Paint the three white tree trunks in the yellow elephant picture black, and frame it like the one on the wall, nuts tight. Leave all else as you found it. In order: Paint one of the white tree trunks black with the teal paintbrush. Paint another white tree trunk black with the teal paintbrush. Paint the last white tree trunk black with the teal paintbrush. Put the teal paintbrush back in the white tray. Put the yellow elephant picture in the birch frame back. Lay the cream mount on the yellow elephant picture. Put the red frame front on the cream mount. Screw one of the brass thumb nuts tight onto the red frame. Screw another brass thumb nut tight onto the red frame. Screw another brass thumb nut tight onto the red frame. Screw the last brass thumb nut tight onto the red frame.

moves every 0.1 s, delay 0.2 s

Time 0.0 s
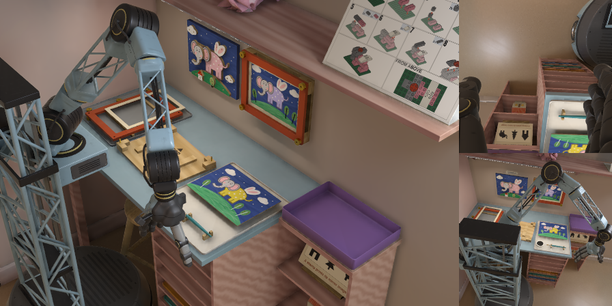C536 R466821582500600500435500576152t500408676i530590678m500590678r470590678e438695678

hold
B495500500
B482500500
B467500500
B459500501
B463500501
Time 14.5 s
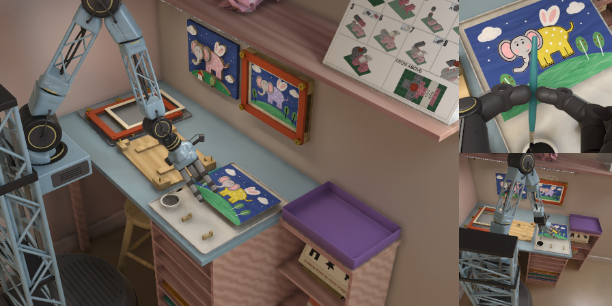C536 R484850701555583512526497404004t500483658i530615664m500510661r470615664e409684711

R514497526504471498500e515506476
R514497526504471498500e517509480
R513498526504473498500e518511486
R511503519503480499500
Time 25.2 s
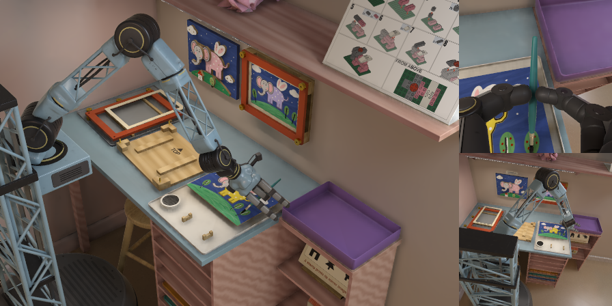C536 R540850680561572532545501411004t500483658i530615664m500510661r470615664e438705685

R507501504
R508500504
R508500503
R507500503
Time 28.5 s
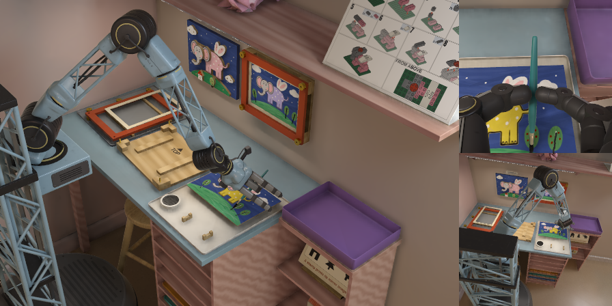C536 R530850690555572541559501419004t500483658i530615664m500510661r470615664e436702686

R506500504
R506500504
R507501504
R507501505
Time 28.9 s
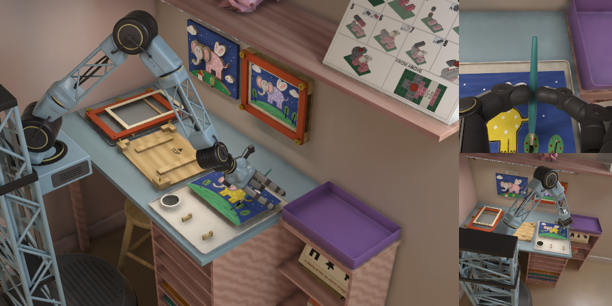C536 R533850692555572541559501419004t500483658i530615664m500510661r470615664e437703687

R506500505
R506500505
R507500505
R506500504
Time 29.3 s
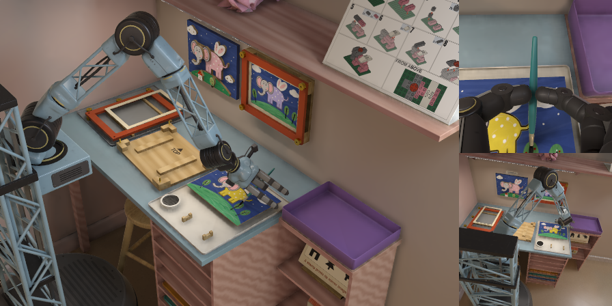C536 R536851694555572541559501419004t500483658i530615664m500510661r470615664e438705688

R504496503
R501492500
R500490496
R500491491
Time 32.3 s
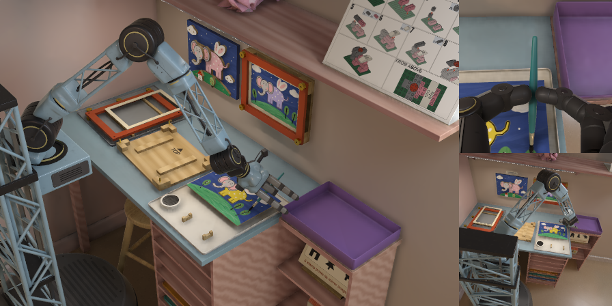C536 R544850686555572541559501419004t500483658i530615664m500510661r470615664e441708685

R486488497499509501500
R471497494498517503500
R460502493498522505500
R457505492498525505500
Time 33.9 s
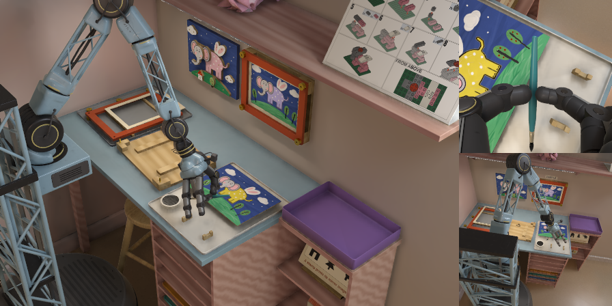C536 R490851672543586473453496412004t500483658i530615664m500510661r470615664e414692725

R464506493500523505500
R480503495500513504500
hold
R500500499
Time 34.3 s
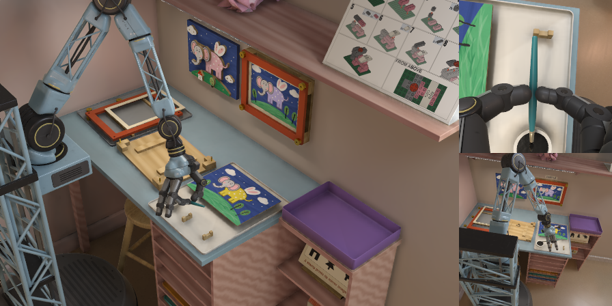C536 R472854667524589462424493435004t500483658i530615664m500510661r470615664e411694733

hold
R500502500
R501508500
R501513500
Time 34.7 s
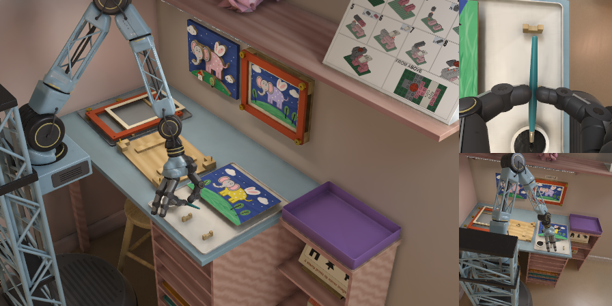C536 R471854666521590461422491438004t500483658i530615664m500510661r470615664e412694734

R501512500
R500509500
R500505500
hold
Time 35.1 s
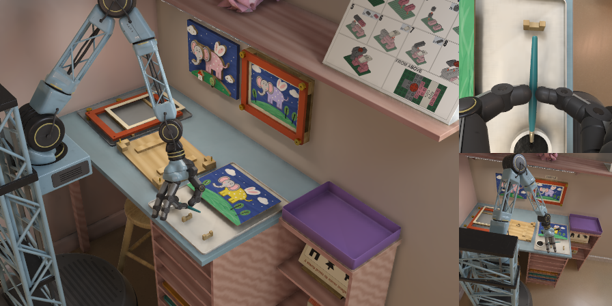C536 R471859666521590461422491438004t500483658i530615664m500510661r470615664e415697735

R500501499
R499501500
R499502500
hold
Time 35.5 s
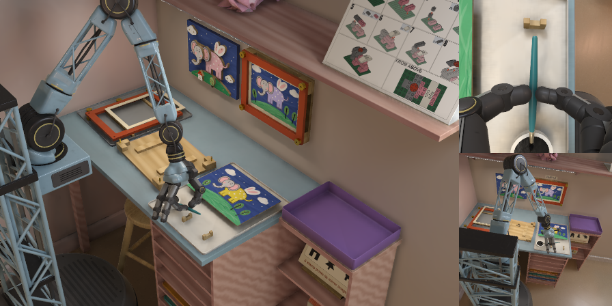C536 R471860666521590461422491438004t500483658i530615664m500510661r470615664e417698735

R500501500
R500501500
hold
hold
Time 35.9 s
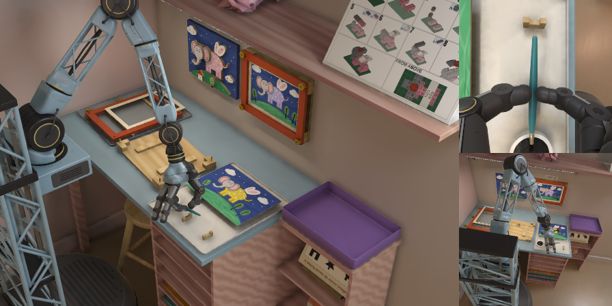C536 R471861666521590461422491438004t500483658i530615664m500510661r470615664e417699735

R500492500
R500484501500499500500
R501482504500496499500
R503485508500492498500
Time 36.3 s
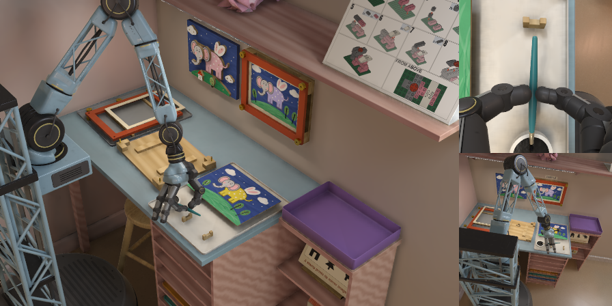C536 R471860666521590461422491438004t500483658i530615664m500510661r470615664e416698735

R506490517499484498500
R508494523499477497500
R509496526500474496500
R510496527500473496500
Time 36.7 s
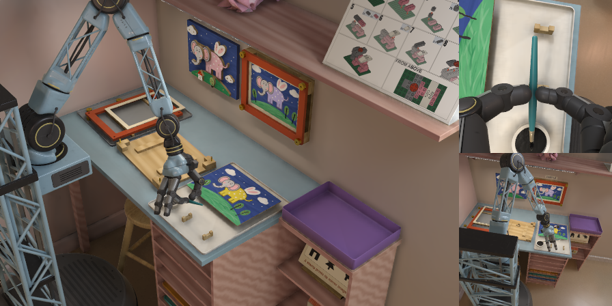C536 R473853670528589464431492428004t500483658i530615664m500510661r470615664e409692734

R509497527500473496500e495493491
R510497527500473495500e498494489
R509497526500473496500e500494486
R510496525500473496500e502495483
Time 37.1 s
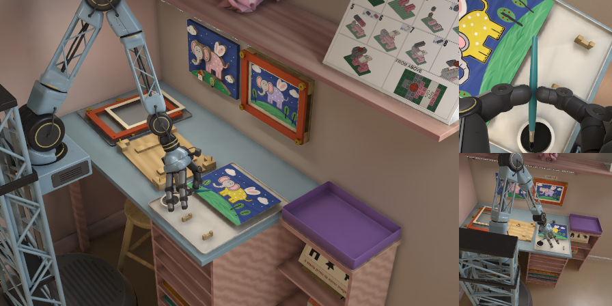C536 R477852682544587478464495407004t500483658i530615664m500510661r470615664e405689730

R510496526501473496500e504495479
R510496525503473497500e507496475
R511496524504473497500e509497472
R511497525504473497500
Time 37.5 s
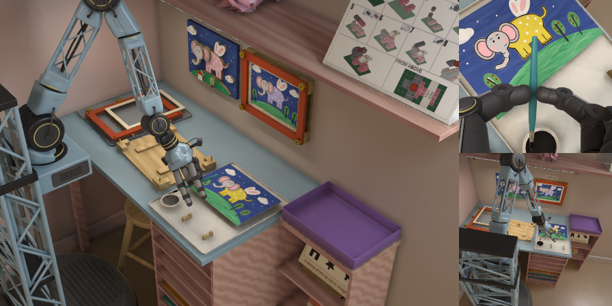C536 R481850694554584498503495400004t500483658i530615664m500510661r470615664e406687725

R512497525504473497500
R512496525504473497500
R512497525504473498500
R512497525504473498500e517508488
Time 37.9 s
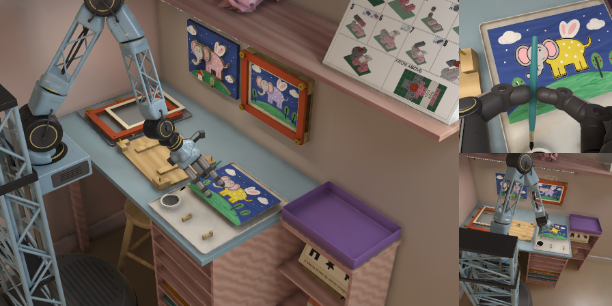C536 R485849706553581524542499409004t500483658i530615664m500510661r470615664e410686715

R512498523503474498500
R511500521503477498500
R508505514503486499500
R505510508502494499500
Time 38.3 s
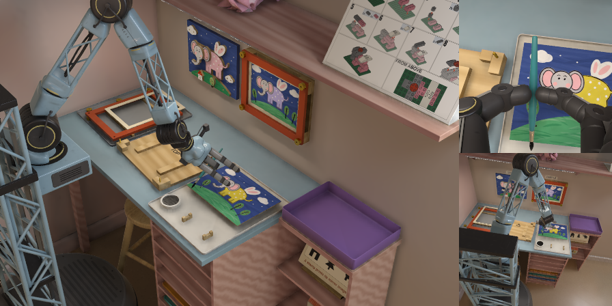C536 R489847718542578547574501433004t500483658i530615664m500510661r470615664e417689710

R504508505
R504503504
R504500504
R503501504
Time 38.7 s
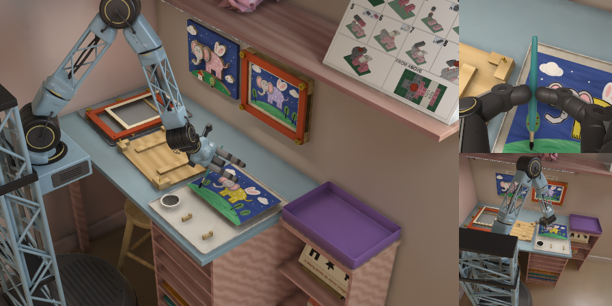C536 R492850723536576554583501444004t500483658i530615664m500510661r470615664e422693710

hold
hold
R500499500
hold
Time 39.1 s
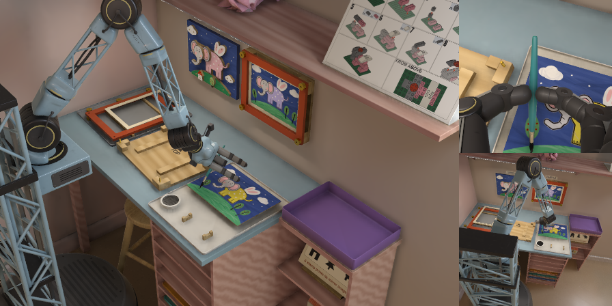C536 R493850725536576554582501443004t500483658i530615664m500510661r470615664e423694710

hold
R501500501
R502500503
R503500505
R504501506
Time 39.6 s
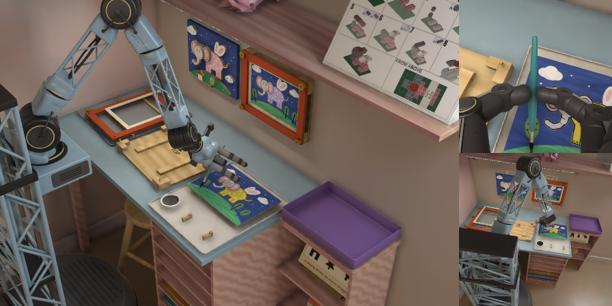C536 R493850725536576554582501443004t500483658i530615664m500510661r470615664e423694710

R505501507
R506500508
R505500507
R505501507
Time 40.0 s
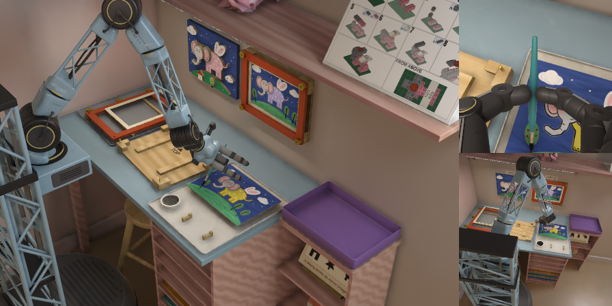C536 R495850727536576554582501443004t500483658i530615664m500510661r470615664e423695712

R505501506
R505500506
R505500506
R505500507
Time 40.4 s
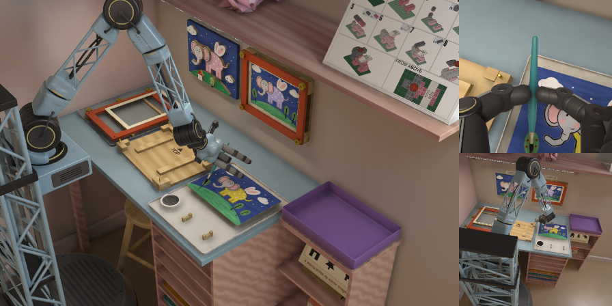C536 R497851730536576554582501443004t500483658i530615664m500510661r470615664e424695713

R505500507
R505500507
R505500507
R505500507
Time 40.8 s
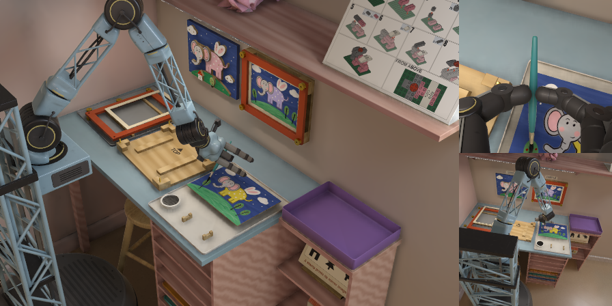C536 R499851733536576554582501443004t500483658i530615664m500510661r470615664e424696714

R503496504
R501492501
R500486500
R499483498500502500500
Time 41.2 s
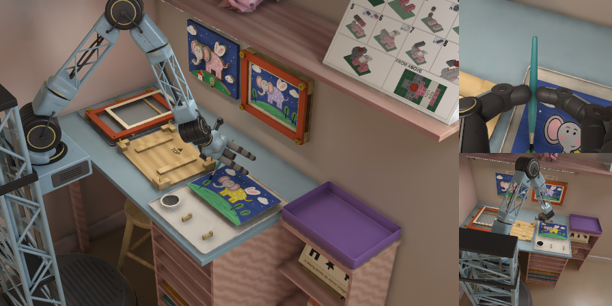C536 R501851736536576554582501443004t500483658i530615664m500510661r470615664e424696715

R495488486499509501500
R491494474499518501500
R488499465499523501500e484489503
R488501461498526502500
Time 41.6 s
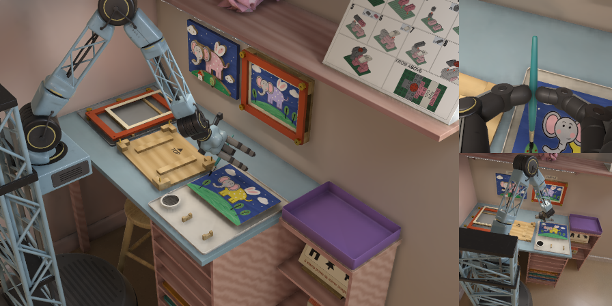C536 R500845733539576551579501439004t500483658i530615664m500510661r470615664e419692713

R487504461498527503500
R487505461498527505500
R488506460499526507500
R489506461500526508500
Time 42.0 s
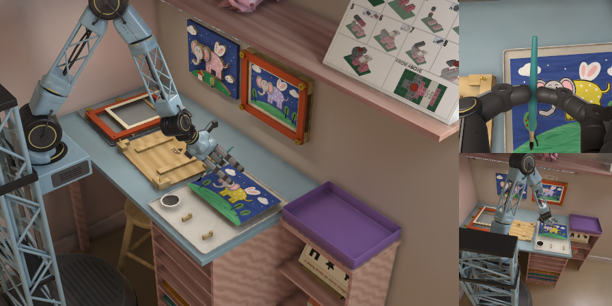C536 R496845717552579533551502414004t500483658i530615664m500510661r470615664e412688714

R489507461500526508500
R490507462499525509500
R492506467500522509500e501498489
R494506472500518508500e503499485
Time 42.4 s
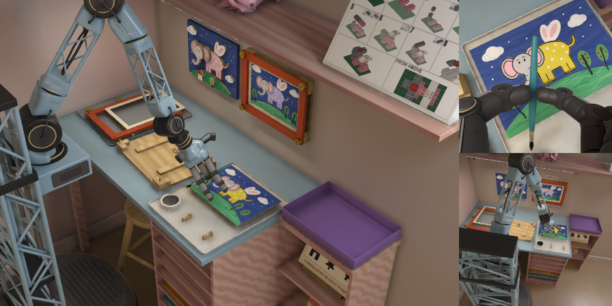C536 R491848699552585512514505401004t500483658i530615664m500510661r470615664e410686712

R494506476500516508500e504499477
R495506479500514507500
R497504482500511505500
R497504484501510505500
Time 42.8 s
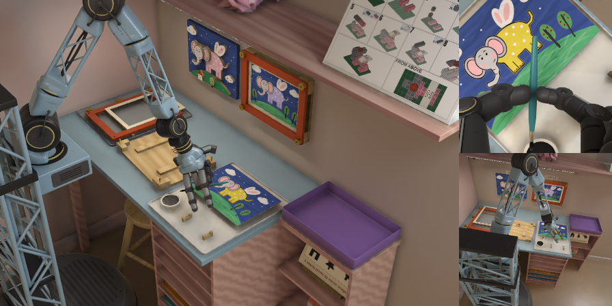C536 R488851686542591498485505401004t500483658i530615664m500510661r470615664e411685705

R496504484501510505500
R496504482501510505500
R495505481501512507500e504503465
R494506477501515508500
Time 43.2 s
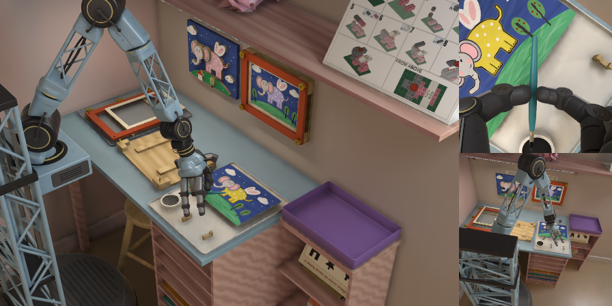C536 R487853679535593492469504405004t500483658i530615664m500510661r470615664e413685693

R494507475501516509500
R493509471501519510500
R492510465502522511500
R492511466502522511500
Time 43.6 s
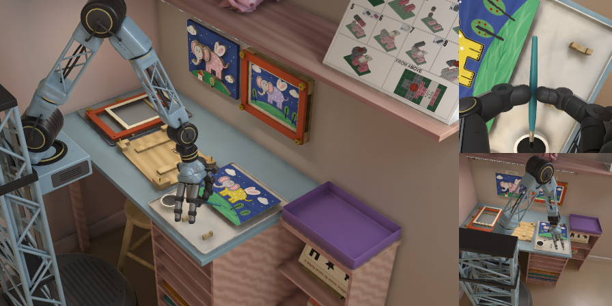C536 R485856669522597487449500414004t500483658i530615664m500510661r470615664e416687680

R493512471501519510500
R496514483500511506500
R499515494
R500509499
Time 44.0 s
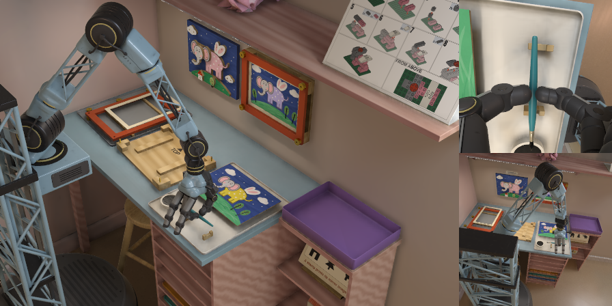C536 R481860655502599485426491434004t500483658i530615664m500510661r470615664e422692669

R500503500
hold
hold
R500503501
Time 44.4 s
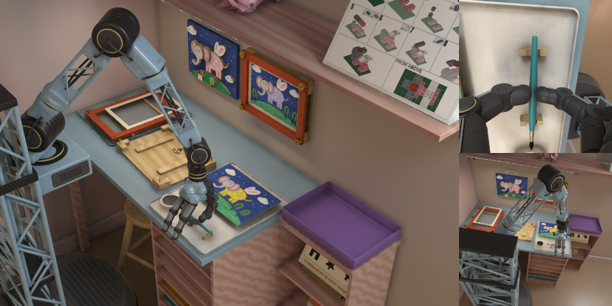C536 R481864653500599485424490436004t500483658i530615664m500510661r470615664e426695669

R499505500e505503504
R500507500e506504506
R500506500e505504506
R500504500e503502504
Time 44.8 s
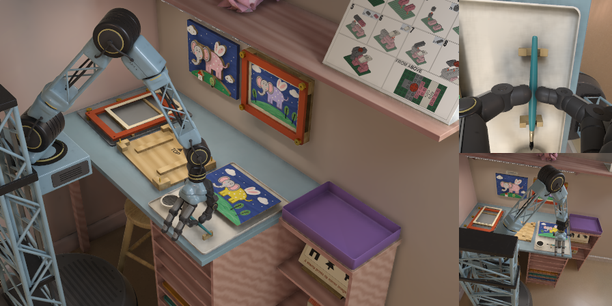C536 R481866653500599485424490436004t500483658i530615664m500510661r470615664e427696669

Re501500502
hold
hold
Rt500501500m500499499
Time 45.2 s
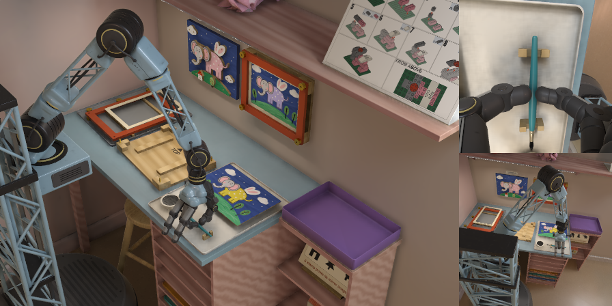C536 R481868653500599485424490436004t500483658i530615664m500510661r470615664e428697671

Rt500499500m500499500
Rm500501500
hold
Rt500498500i500502499m500504500r500502499
Rt500495500i500505496m500508500r500505496
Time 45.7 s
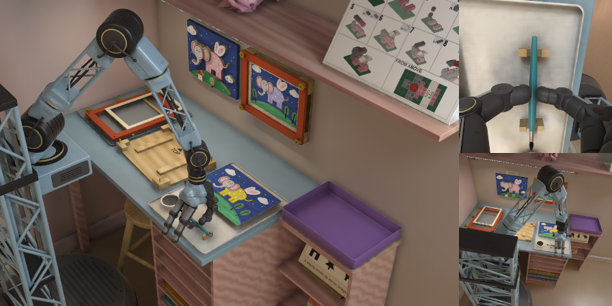C536 R481868653500599485424490436004t500482659i530615664m500510661r470615664e428697671

Rt500492500i500506495m500510500r500507495
Rt500490499i500506495m500511499r500506495
Ri500505496m500509499r500504497
Rt500496500r500501499
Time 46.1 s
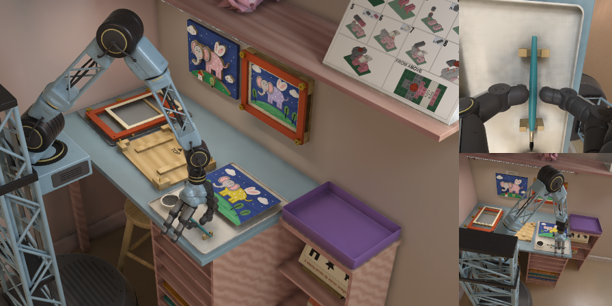C536 R481868653500599485424490436016t500478659i530619661m500517660r470620661e428697671

Rt500499500m500503500r500503497
Rt500501500
Rt500501500r500503497
hold
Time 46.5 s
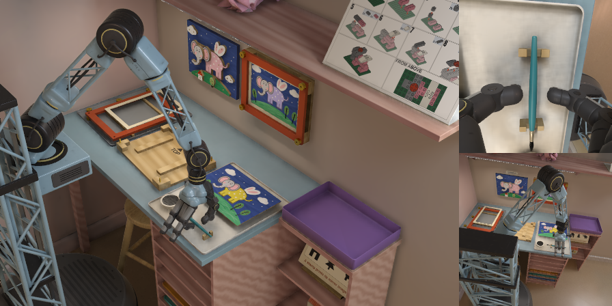C536 R481868653500599485424490436031t500471658i530625657m500526660r470622659e428697671

Rr500504496
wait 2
R500493500
R500486500r500503497
R500481500
R500480500r500504496
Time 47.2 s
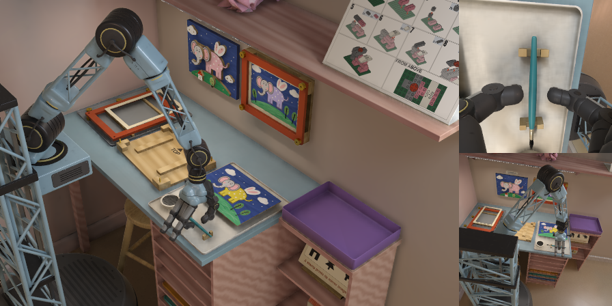C536 R481866653500599484424490436030t500472658i530625657m500526660r470622659e427696671

R500477500
R500476500r500503497
R500484500
hold
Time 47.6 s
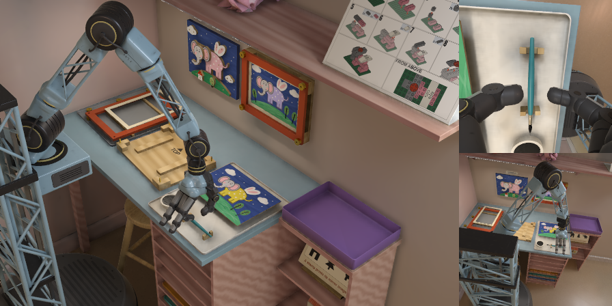C536 R481856653500599484424490436030t500472658i530625657m500526660r470622660e421691671

hold
Rr500503497
Rm500500501r500505496
Rt500493508i500495504m500507507r500500499
Rt500475518i500485512m500527518r500489508
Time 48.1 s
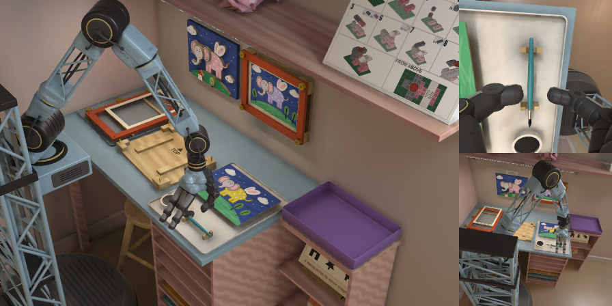C536 R481854653500599484424490436030t500472658i530625657m500526660r470620661e418689672

Rt500454520i500474517m500549518r500483512
Rt500446510i500472516m500554509r500480511
Rt500463502i500480510
Rt500479497r500494502
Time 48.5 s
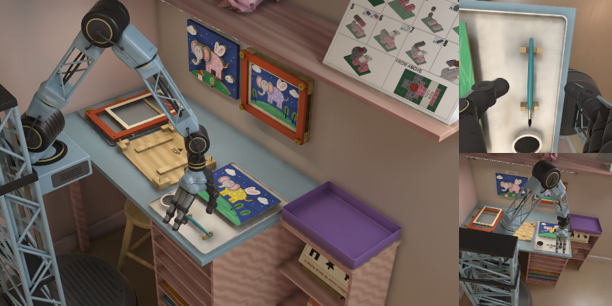C536 R481854653500599484424490436101t500440678i530605671m500564680r470603673e418689672

Rt500490498m500505499r500495502
Rt500494498
R500499501500498500500t500500499i500497500m500499500r500495501
R501497506499489499500t500505499i500494500m500494500r500493500
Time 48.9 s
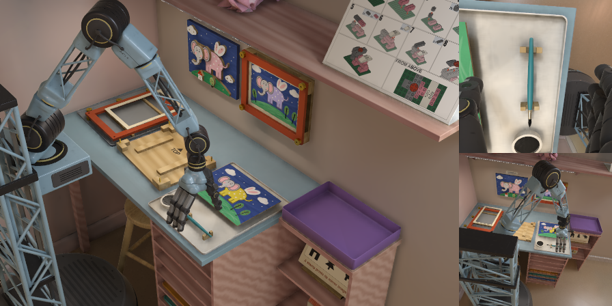C536 R481854653500599484424490436152t500409677i530591678m500590678r470593677e418689672

R502496512497479499500t500508500i500492501m500491500r500491500e494495506
R503495515495475499500t500509499i500491500m500490499r500490499e494494509
R504495515495474499500t500510500i500490500m500491500r500490500
R503495514496474500500t500508500i500489500m500491500r500490500
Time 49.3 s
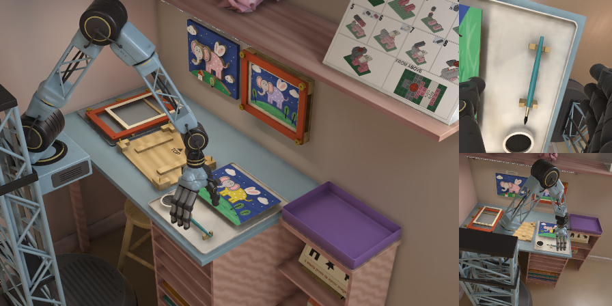C536 R482853657504598482439488422144t500415676i530584678m500582679r470583678e417688673

R503494514496475500500t500507500i500490500m500490500r500490500
R502494514496475500500t500506500i500489500m500489500r500489500
R503494515496474500500t500506500i500489500m500489500r500489500
R503495514496475500500t500507500i500489500m500489500r500489500
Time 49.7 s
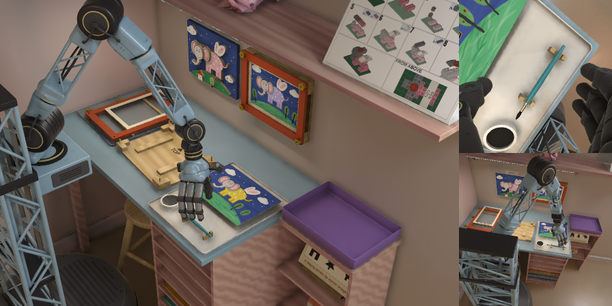C536 R483850663513597479473483405121t500425677i530570678m500570678r470570678e414686677

R503495514496475501500t500508499i500489500m500489500r500489500e494496502
R504495514496475502500t500508499i500489500m500489500r500489500e494497499
R504495513495475502500t500509499i500490500m500490500r500490500e495497498
R503496514495475502500t500509500i500495500m500495500r500495500e496498498
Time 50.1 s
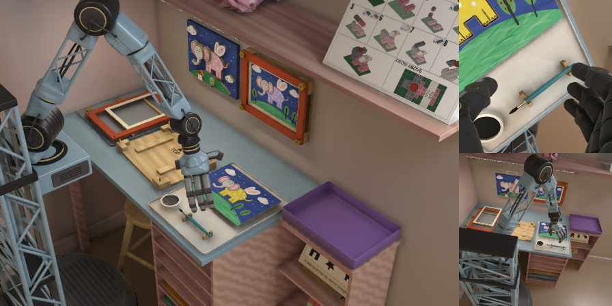C536 R485848669520596479511477403100t500433676i530556678m500556678r470556678e411683679

R503496514495475503500t500510500i500496500m500496500r500496500e497498497
R504496514495475504500t500511500e497499496
R504495514495475504500t500502500e498499495
R504496514495475505500t500510499i500493499m500493499r500493499e499500494
